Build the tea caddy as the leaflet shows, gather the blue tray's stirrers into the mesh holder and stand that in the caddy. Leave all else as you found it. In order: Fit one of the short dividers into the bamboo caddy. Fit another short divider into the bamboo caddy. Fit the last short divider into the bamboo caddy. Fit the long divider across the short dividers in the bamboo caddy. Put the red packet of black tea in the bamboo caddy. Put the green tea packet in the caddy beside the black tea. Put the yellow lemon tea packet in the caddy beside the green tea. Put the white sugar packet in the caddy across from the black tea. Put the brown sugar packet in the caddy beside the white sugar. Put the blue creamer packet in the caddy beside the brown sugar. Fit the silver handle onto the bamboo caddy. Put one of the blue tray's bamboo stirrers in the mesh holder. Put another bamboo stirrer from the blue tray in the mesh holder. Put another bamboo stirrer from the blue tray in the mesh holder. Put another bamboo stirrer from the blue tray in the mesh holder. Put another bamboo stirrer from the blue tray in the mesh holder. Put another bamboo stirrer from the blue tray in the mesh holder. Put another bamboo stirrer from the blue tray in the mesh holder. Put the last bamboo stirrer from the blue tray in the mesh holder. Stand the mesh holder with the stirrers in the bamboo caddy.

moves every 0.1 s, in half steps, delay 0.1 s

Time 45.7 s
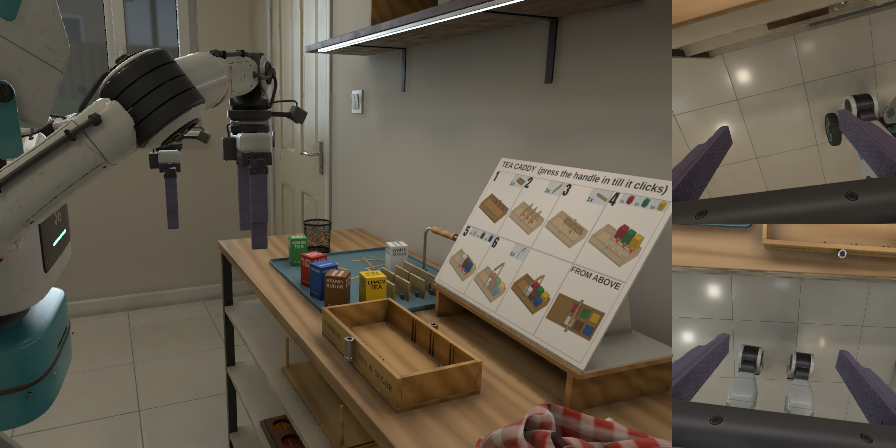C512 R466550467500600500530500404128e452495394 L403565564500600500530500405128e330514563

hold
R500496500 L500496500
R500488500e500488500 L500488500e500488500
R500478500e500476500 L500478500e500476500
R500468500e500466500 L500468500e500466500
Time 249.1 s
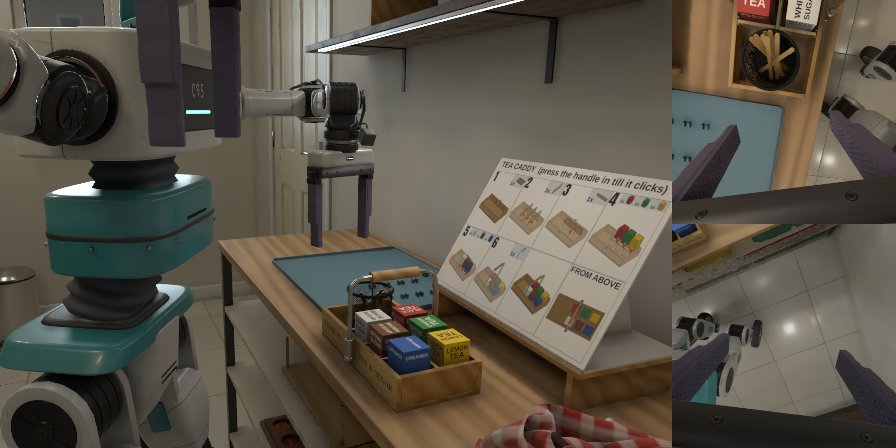C512 R471504365500600500488500401128e417471327 L504560499500600500423500436108e489493573

done
